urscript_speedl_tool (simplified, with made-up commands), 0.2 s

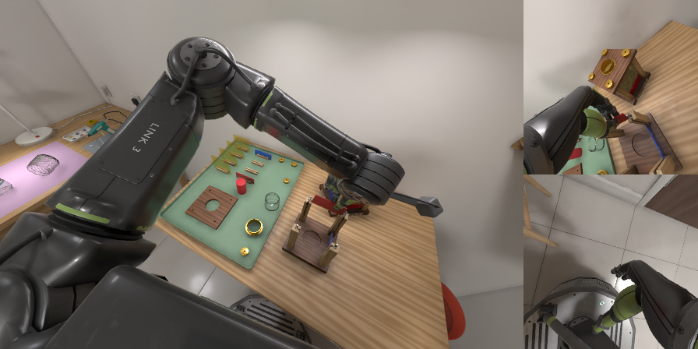R 267 978 -258, -37 77 52, 51 64 -57, 96, tips 15 -12 123, 21 106 124, 4 106 125, -13 107 122, -28 104 102. L 204 403 256, -10 99 -2, -43 -6 -90, 0, tips 15 -39 124, 25 -52 125, 6 -53 125, -10 -43 56, -22 -42 51. Base. Head 19 48. Camera 1423, 0 74 67, 100 0 0

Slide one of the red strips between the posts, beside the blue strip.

right: speedl(in_tool([0.000, 0.000, 0.000, 0.00, 0.00, 0.00]), a=5)
right: rq_move(0)
right: set_thumb([0.000, 0.000, 0.000])
right: set_index([0.000, 0.000, 0.000])
right: set_middle([0.000, 0.000, 0.000])
right: set_ring([0.000, 0.000, 0.000])
right: set_little([0.000, 0.000, 0.000])
left: speedl(in_tool([0.001, -0.010, 0.000, 0.04, 0.01, 0.37]), a=5)
left: rq_move(255)
left: set_thumb([0.000, 0.000, 0.000])
left: set_index([0.000, 0.000, 0.000])
left: set_middle([0.000, 0.000, 0.000])
left: set_ring([0.000, 0.000, 0.000])
left: set_little([0.000, 0.000, 0.000])
set_base([0.000, 0.000, 0.00])
set_head([0.00, 0.00])
